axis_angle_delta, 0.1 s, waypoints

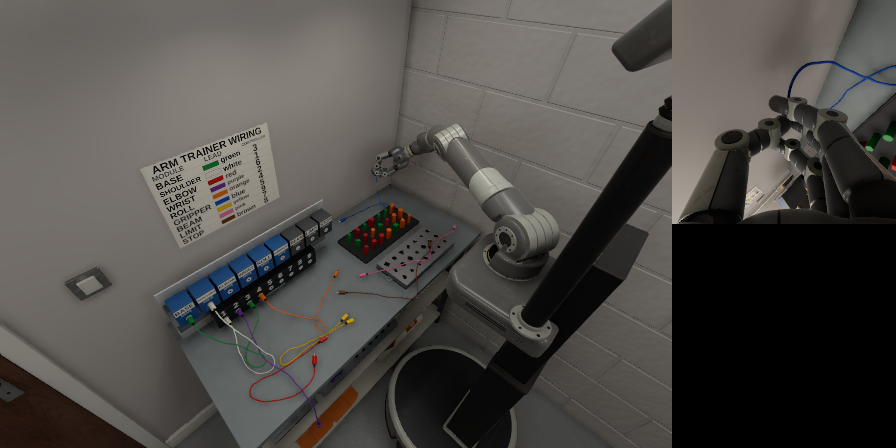R 826 -303 215, 65 43 -62, -68 -3 -73, 0, tips 0 -3 172, 30 -10 171, 0 16 181, -30 -10 171. Base. Camera -53 759 1084, 56 -49 -67, -68 -74 -2

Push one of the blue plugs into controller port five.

position: 0.0 0.1 0.6; rotation: 0.93 -0.25 -0.27 1.9; thumb: 0.0 1.8 -1.1; index: 0.0 0.0 0.0; middle: 0.0 -2.9 -1.3; ring: 0.0 0.0 0.0
base: 0.0 0.0 0.0
